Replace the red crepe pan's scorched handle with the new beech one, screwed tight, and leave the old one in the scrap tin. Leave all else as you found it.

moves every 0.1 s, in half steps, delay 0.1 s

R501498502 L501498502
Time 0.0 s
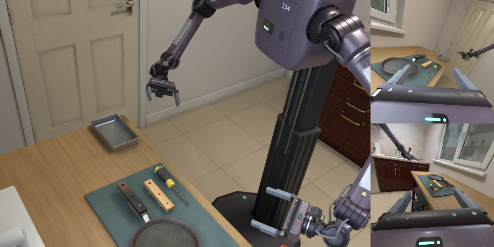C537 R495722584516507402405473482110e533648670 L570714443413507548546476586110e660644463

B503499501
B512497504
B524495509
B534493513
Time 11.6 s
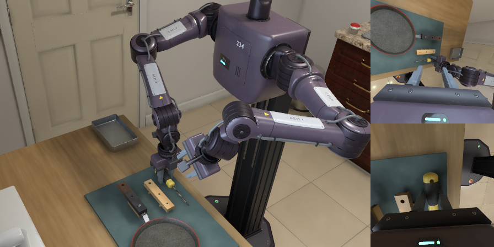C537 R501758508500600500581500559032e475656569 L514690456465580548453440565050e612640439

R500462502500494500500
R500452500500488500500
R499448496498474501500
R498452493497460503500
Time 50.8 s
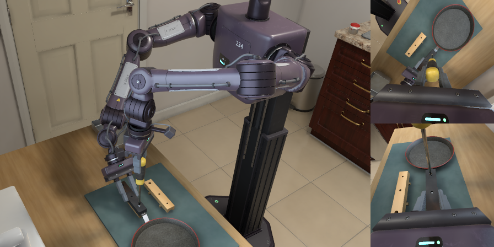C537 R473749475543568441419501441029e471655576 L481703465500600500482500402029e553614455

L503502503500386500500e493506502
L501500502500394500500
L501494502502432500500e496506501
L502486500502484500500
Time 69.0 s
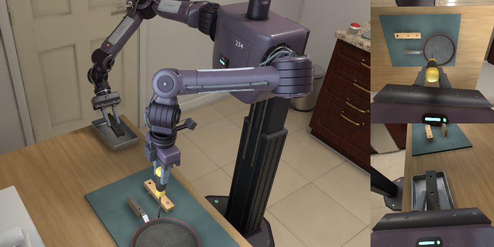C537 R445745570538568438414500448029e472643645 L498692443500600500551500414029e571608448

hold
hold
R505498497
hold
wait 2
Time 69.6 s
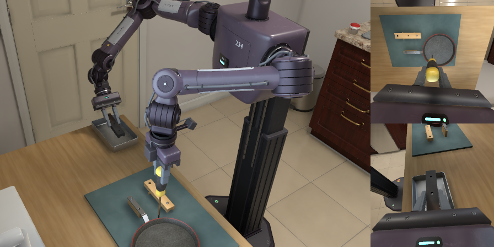C537 R445745570538568438414500448029e472643645 L498691443500600500551500414029e571607448

R503506503500502500500
R502516507
R502530509
R500540506500502500500
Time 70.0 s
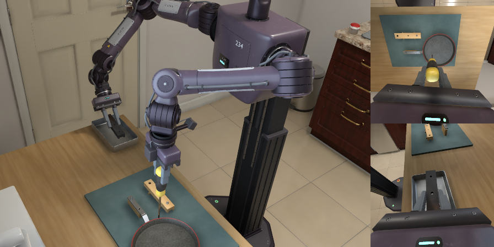C537 R445747570537568437414500449029e472644645 L498691443500600500551500414029e571607448

R503542505
R503534503
R502520500
R502508499500500500515
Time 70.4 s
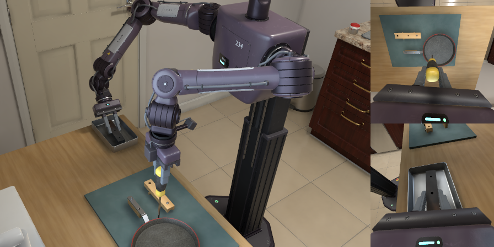C537 R445755571537568437414501450029e471649642 L498691443500600500551500414029e571607448

hold
hold
R502498500
hold
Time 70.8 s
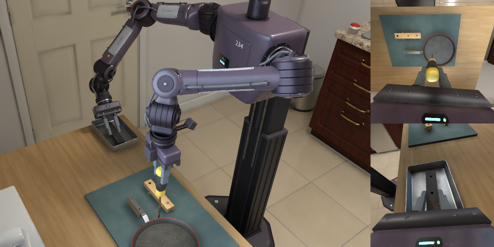C537 R445757571537568437414501450032e470650641 L498691443500600500551500414029e571607448

hold
hold
hold
R504488501
R504476501500500502508
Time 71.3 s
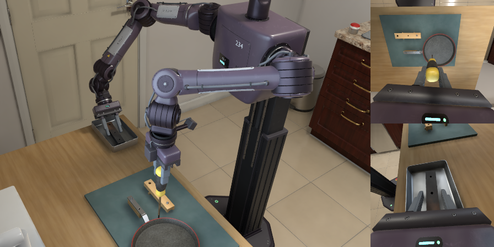C537 R445757571537568437414501450044e470650641 L498691443500600500551500414029e571607448

R505458495
R510444486
R522446464500498500500
R536456441
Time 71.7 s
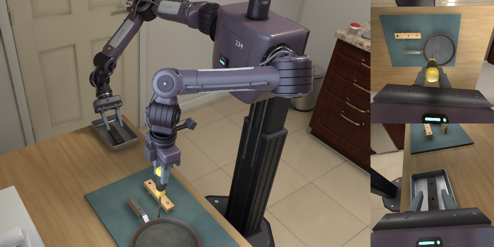C537 R446748569537568437414500450052e472645645 L498691444500600500551500414029e571607448

R550468418500496498500
R558478403500496500500
R561484398500496500500
R561486400500496500500
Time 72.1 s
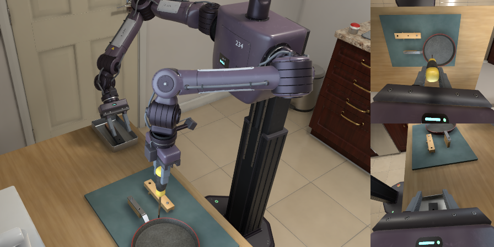C537 R456742553538568438415500448052e470644642 L498691443500600500551500414029e571607448

R561492400500496500500e477508438
R561500398500496500500
R559506398
R559508399498496501500
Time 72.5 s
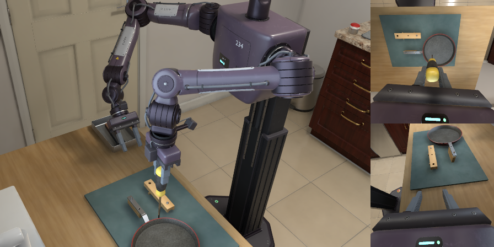C537 R470741527541568440417501444052e466646630 L498691443500600500551500414029e571607448

R559510399
R558510401500496500500
R554510411
R549512424500498500500
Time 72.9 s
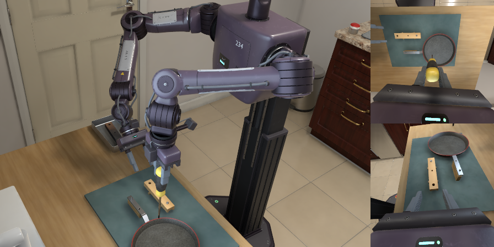C537 R483744504543568441419501442052e463652612 L498692443500600500551500414029e571607448

R540512442
R529512460
R518508478
R511504490
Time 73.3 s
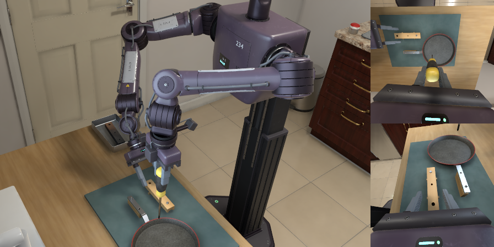C537 R491747492544568441419501441052e465657599 L498692443500600500551500414029e571607448

R503502497
R502500500
hold
L501498502
hold
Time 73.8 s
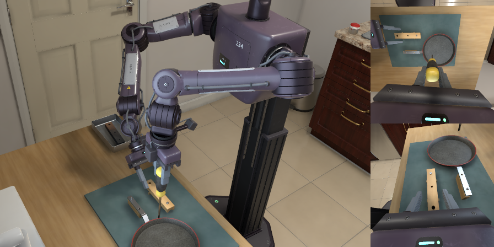C537 R492747491543568441419501441052e465658597 L498692443500600500551500414029e571607448

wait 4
R499500506
hold
hold
hold
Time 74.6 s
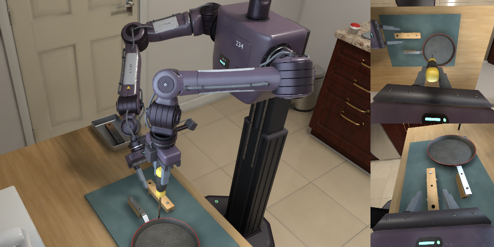C537 R491747491543568441419501441052e465658597 L498692443500600500551500414029e571607448

R505504497
R511512490
R517524482
R521530476
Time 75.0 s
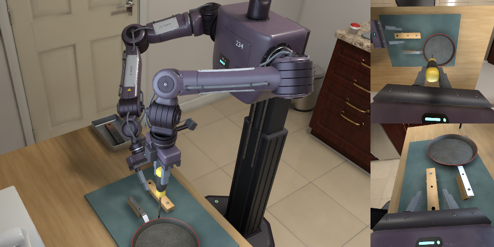C537 R493750490543568441419501441052e466659596 L498692443500600500551500414029e571607448

R518526480
R512516486500500502460
R505506495500500502460
R501502502500500500460
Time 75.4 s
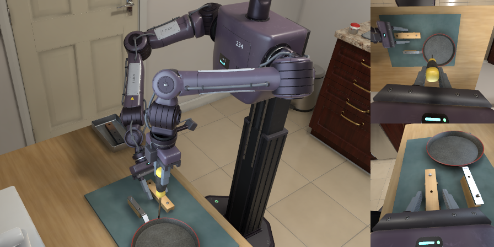C537 R496755485543568441419500441052e468663590 L498692443500600500551500414029e571607448

hold
hold
R501496502500500500461
hold
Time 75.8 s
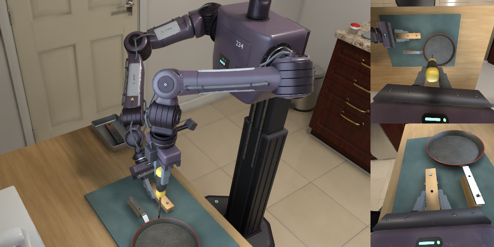C537 R496755485543568441419501441030e469664590 L498692443500600500551500414029e571607448

R501498502
hold
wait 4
R501490502
R498480501
